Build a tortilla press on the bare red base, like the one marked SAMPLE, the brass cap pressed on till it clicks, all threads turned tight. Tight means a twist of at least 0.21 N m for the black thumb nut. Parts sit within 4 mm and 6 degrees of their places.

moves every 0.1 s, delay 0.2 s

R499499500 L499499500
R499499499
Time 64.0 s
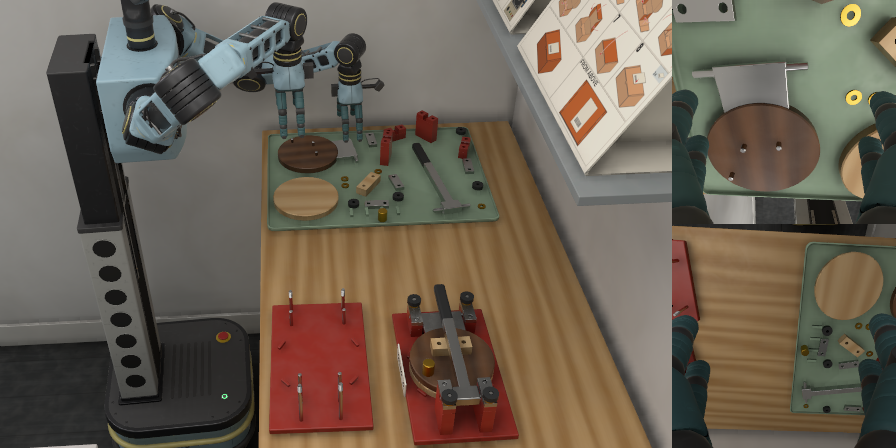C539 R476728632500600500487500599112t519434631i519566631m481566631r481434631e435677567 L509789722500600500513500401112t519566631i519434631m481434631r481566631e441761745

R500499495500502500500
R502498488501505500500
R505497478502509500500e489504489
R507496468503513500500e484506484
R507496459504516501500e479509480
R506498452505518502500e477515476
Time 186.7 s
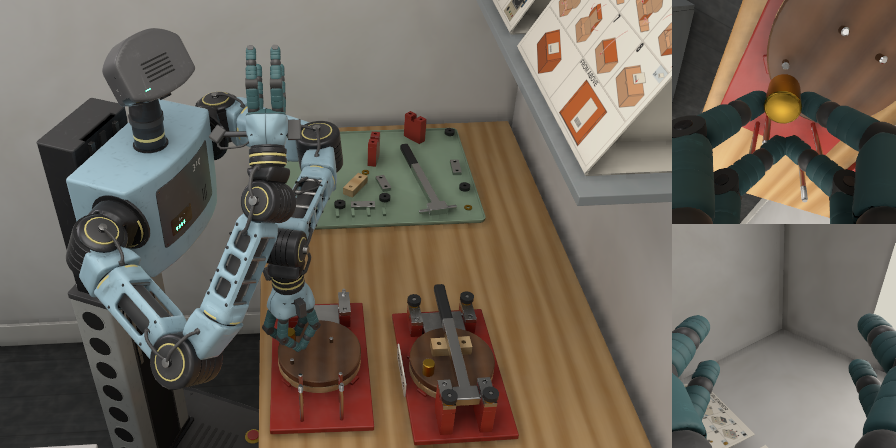C539 R474649541498425566502434425099t519442631i519558631m481558631r481442631e439753479 L481784518505600493584500554017t519516630i519483631m481497630r481506631e491727598

L501520502501501502500
L501527502501501503500
L501528502501501503500
L500523502
L499517502
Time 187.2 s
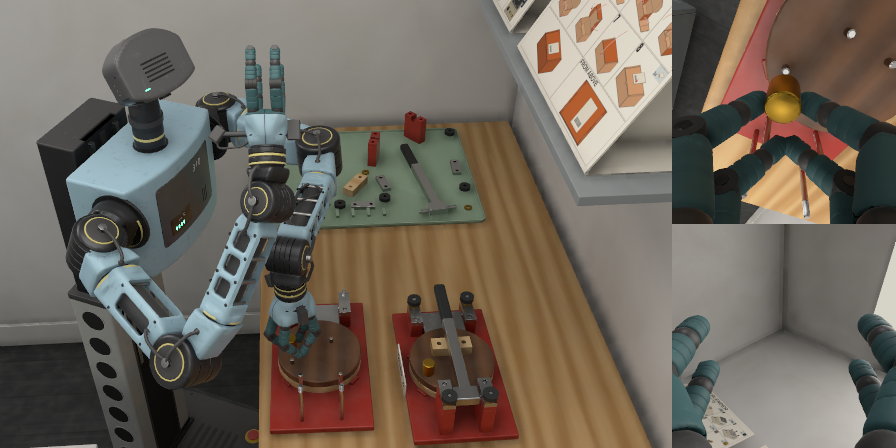C539 R474649541498424566502434425099t519442631i519558631m481558631r481442631e439753479 L482791518502600494584501553017t519516630i519483631m481497630r481506631e491732597

L499512502
L499508502
L500505502
hold
hold
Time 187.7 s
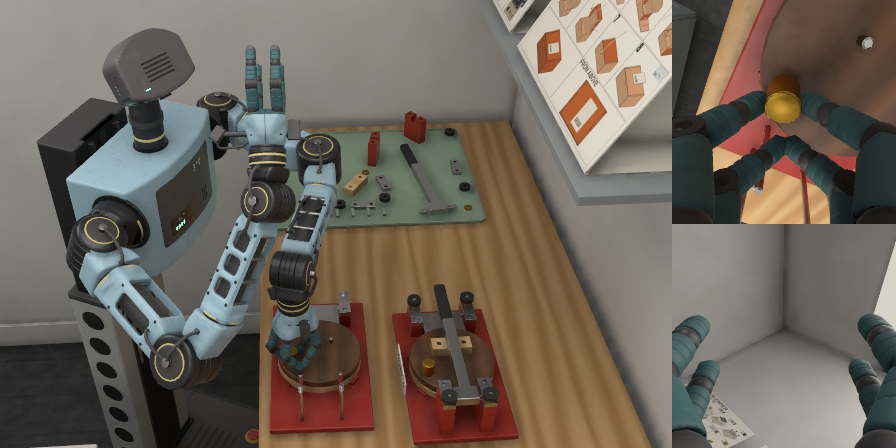C539 R474649541498424566502434425099t519442631i519558631m481558631r481442631e439753479 L482798519501600495585502553017t519516630i519483631m481497630r481506631e491735597

L499499501
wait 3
L499499502
L499499503
Lt500481492i500534480
hold
L500499502
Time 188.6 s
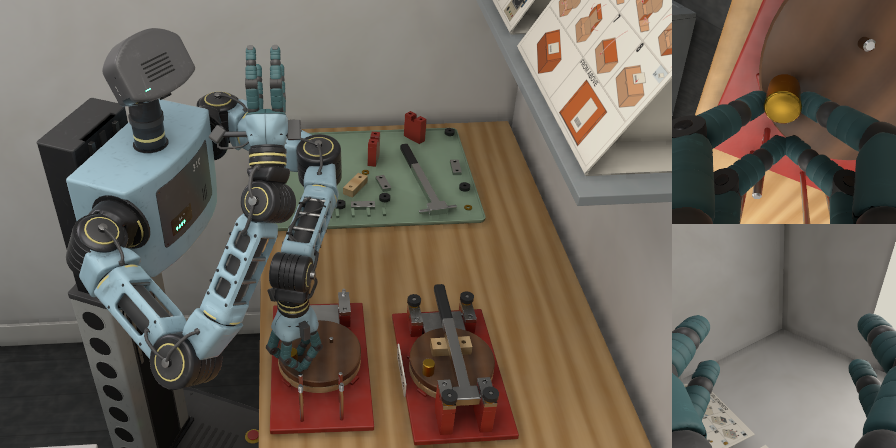C539 R474649541498424565502434424099t519442631i519558631m481558631r481442631e439753479 L482799519501600495585502553017t519516630i519483631m481497630r481506631e492735597

hold
hold
L499502502
L499505502
L500507501
L500508501
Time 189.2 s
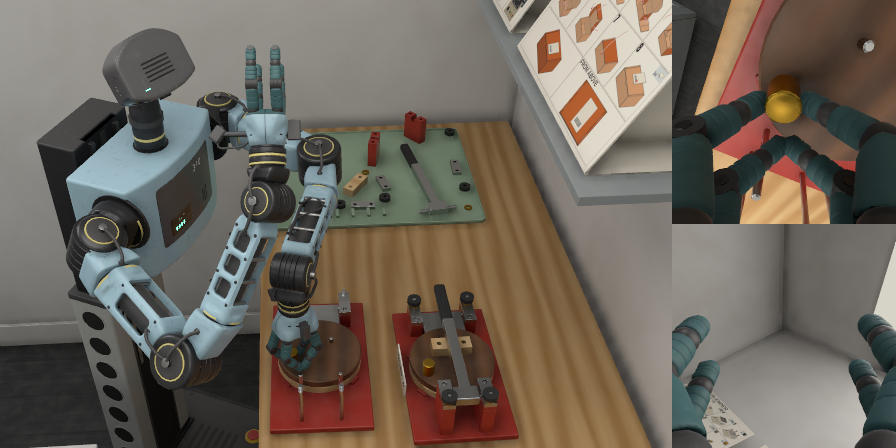C539 R474649541498424565502434425099t519442631i519558631m481558631r481442631e439753479 L482799519501600495585502553017t519516630i519483631m481497630r481506631e492736597

L500508501
L500511501
L500514501
L500515502t500480490i500532482
L500515502
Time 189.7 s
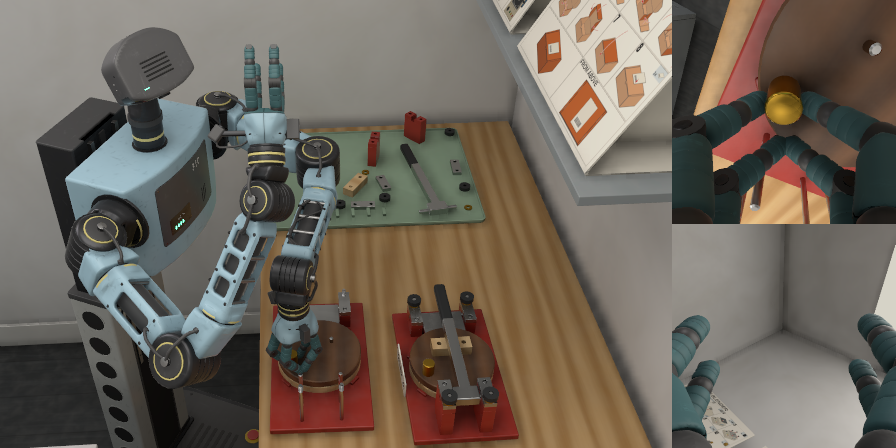C539 R473649541497425566502434425099t519442631i519558631m481558631r481442631e439753479 L482801519501600495585502553017t518516630i519484630m481497630r481506631e491737597

hold
hold
hold
hold
L500508501e501500502
L500505502e501498500
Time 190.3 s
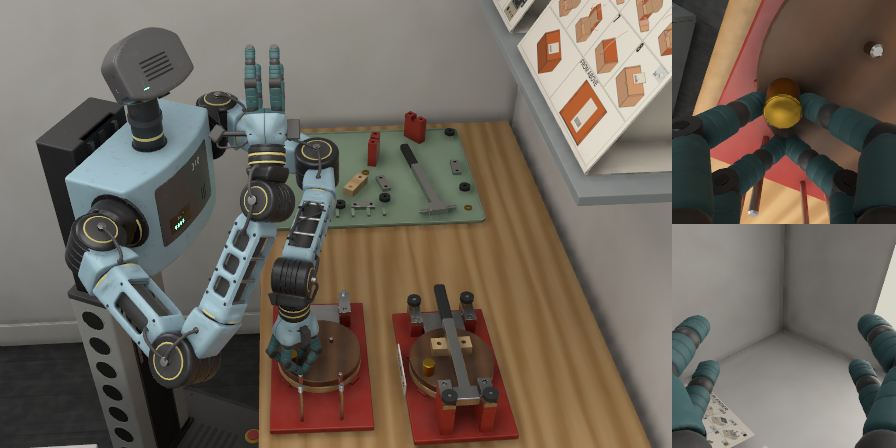C539 R473649541497425566502434425099t519442631i519558631m481558631r481442631e439753479 L482802519500600496585502553017t518516628i519483629m481497630r481506631e491737597

L500501502
L500498502
L499495502
L499492502
L499492502
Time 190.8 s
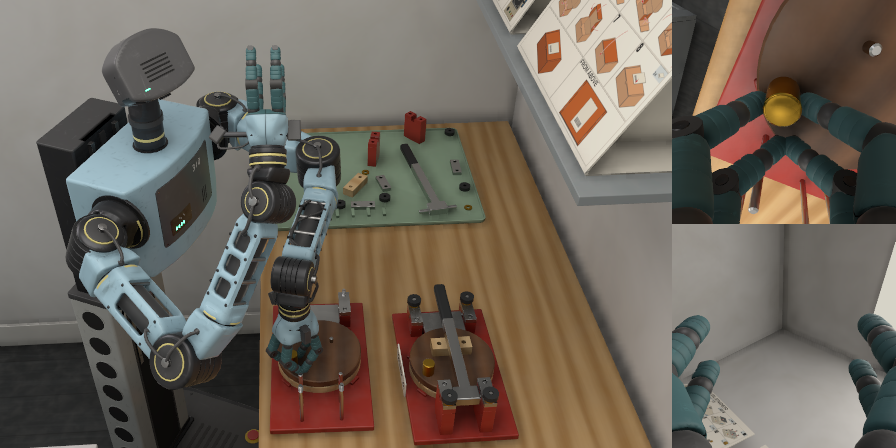C539 R474650540498424565502435424099t519442631i519558631m481558631r481442631e439753479 L482801519500600495585502553017t518516628i519483630m481497630r481506631e491736597

hold
hold
hold
hold
L500500502
L500502502
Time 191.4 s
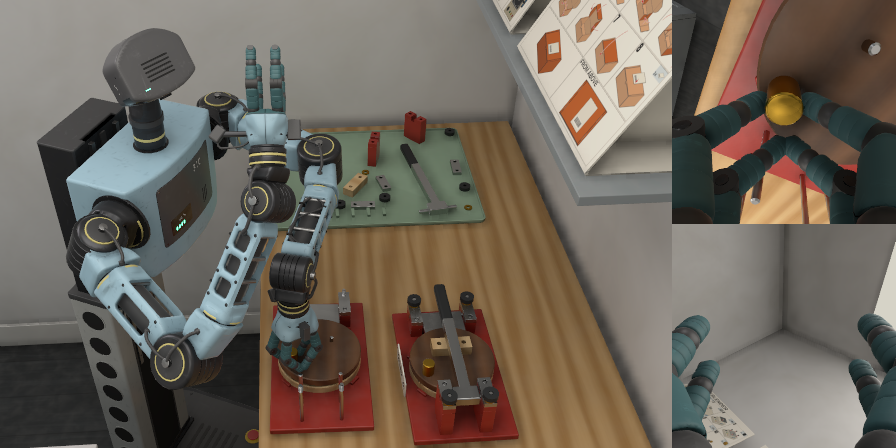C539 R474649541498424565502434424099t519442631i519558631m481558631r481442631e439752479 L482799519501600495585502553017t518517629i519483630m481497630r481506631e492735598

L500504502
L499504502
L499503502
Lt500484494i500525488m500525484r500475485
Lt500495498i500509497m500509496r500491496
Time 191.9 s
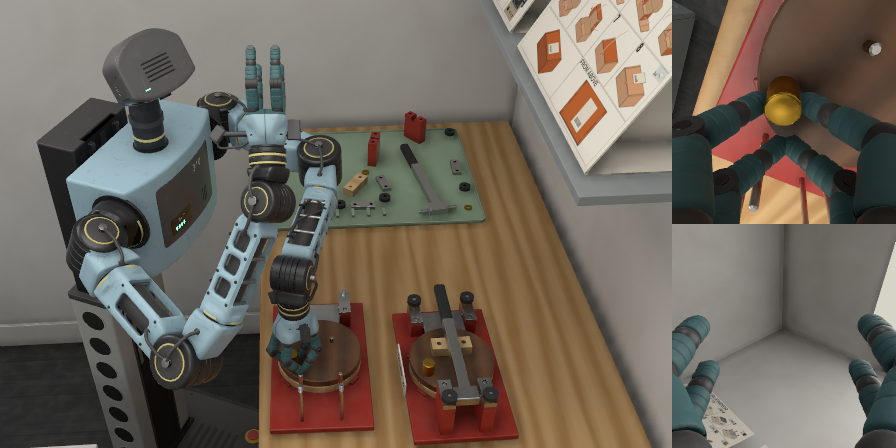C539 R474649541498424566502434425099t519442631i519558631m481558631r481442631e439752479 L482801519501600495585502553017t518516629i519483630m481497631r481506631e492736598

Lt500501500i500499500m500499500r500501500
Lt500503500i500497500m500497500r500503500
Lt500505500i500495500m500495499r500505499
Lt500511501i500491500m500482500r500515500
L499499501t500509501i500493500
Lt500502501i500499500r500511500
Lt500498501m500494500
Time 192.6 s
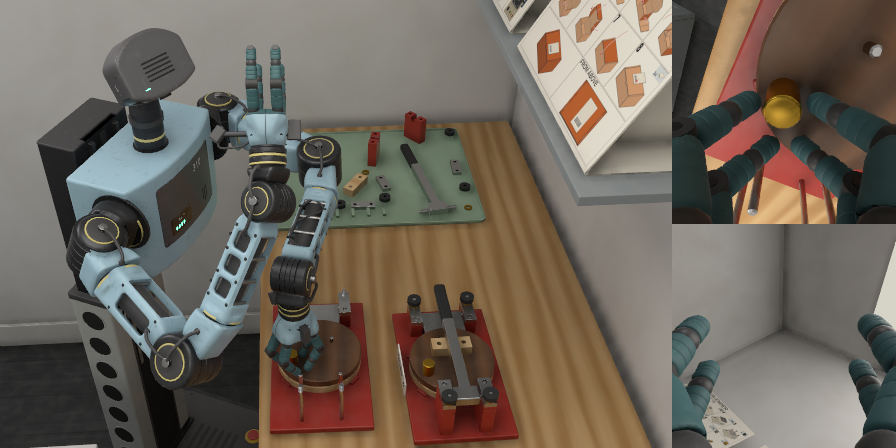C539 R474649541498424565502434424099t519442631i519558631m481558631r481442631e439753479 L482801519501600495585502553037t518527630i519474631m481482631r481519631e492736597

Lm500497500
hold
L500498502i500500501
L500495502
L500482503
L500469507500498500500t500504500i500496500m500495500r500505500
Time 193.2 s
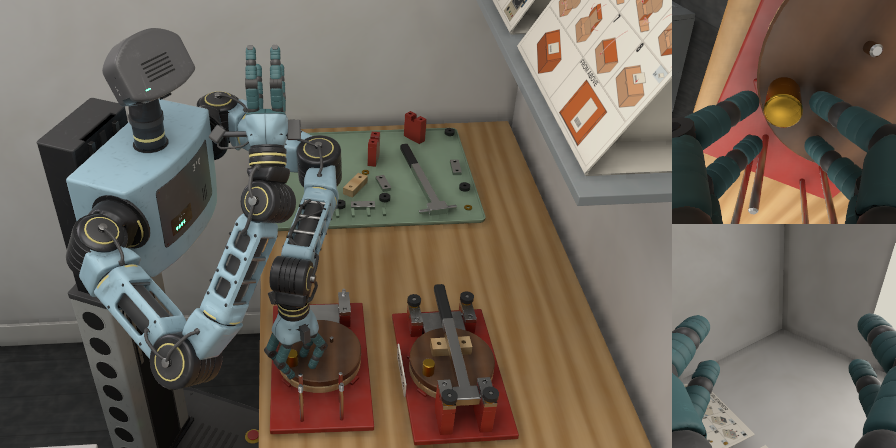C539 R474649541498424565502434424099t519442631i519558631m481558631r481442631e439753479 L482801519501600495585502553033t518525631i519475631m481476631r481524631e492736598

L504468526500491501500
L508476548500483501500e524486543
L512487566500478501500e528487560
L514495574501475502500
L514499576501474502500
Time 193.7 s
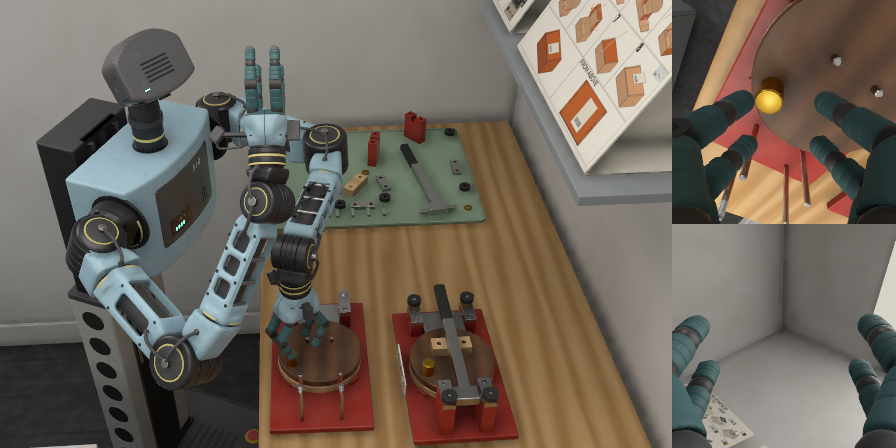C539 R474650540498424565502434424099t519442631i519558631m481558631r481442631e439753479 L484790529501600494577503564041t518528631i519472631m481471631r481528631e499730611

L513500576502474502500
L513500575502474502500
L513500575502474502500e498497573
L513500576502474502500
L513500576502474502500
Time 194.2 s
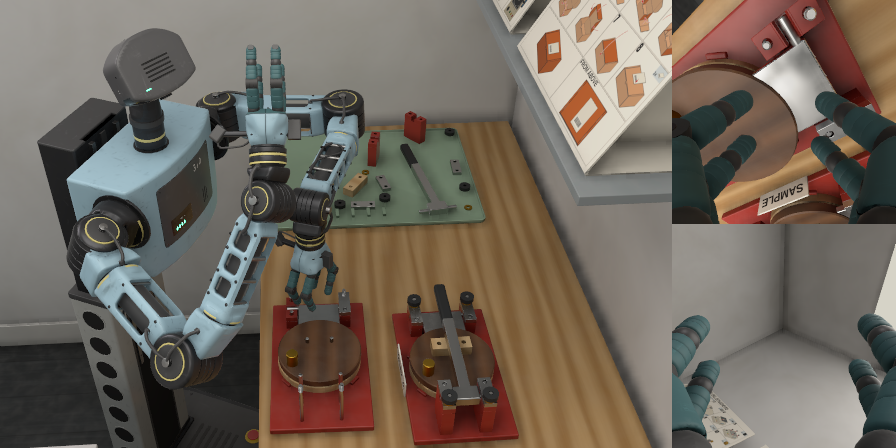C539 R474649541498425566502434425099t519442631i519558631m481558631r481442631e439753478 L490790562501600495547504588041t518529631i519471631m481471631r481529631e504729643

L513500576501474501500
L513500575501474501500
L512501575502474501500
L512501575502474502500e451504564
L512501575502474502500e445504558
